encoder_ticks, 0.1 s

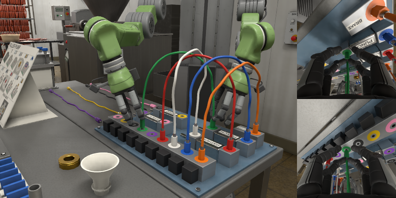R joints -2 23 31 39 156 124 -63, 574 -101 88, -13 33 -94, -92 -40 -2, 23, tips 18 -19 147, 18 19 147, -18 10 147, -18 -9 147. L joints 2 -21 46 79 160 116 -15, 471 133 80, 17 -31 -93, 92 40 4, 23, tips 18 20 147, 18 -20 146, -18 -7 146, -18 12 147. Torso joints 832. Base. Camera 1232 169 355, -90 -32 -29, -33 94 0
2029,2304,2405,2493,3828,3456,1334,23,18,-19,147,18,19,147,-18,10,147,-18,-9,147,2074,1815,2568,2945,3872,3363,1880,23,18,20,147,18,-20,146,-18,-7,146,-18,12,147,832,0,0,2048

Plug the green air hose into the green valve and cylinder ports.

2028,2312,2392,2486,3831,3443,1339,23,18,-19,147,18,19,147,-18,-44,93,-18,43,94,2065,1823,2561,2928,3857,3363,1886,24,18,20,147,18,-20,146,-18,45,93,-18,-43,95,831,0,0,2048
